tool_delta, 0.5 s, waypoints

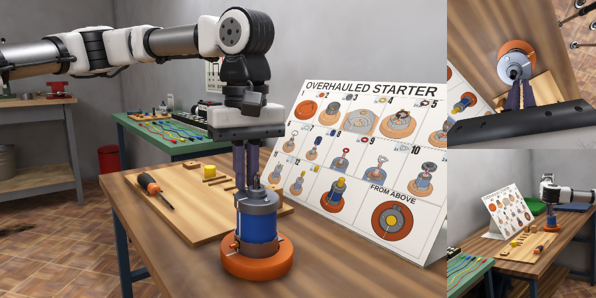R 33 176 467, 0 100 0, -97 0 -25, 8. Camera 298, 0 25 97, 100 2 0

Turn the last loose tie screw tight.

R501497500500500542492
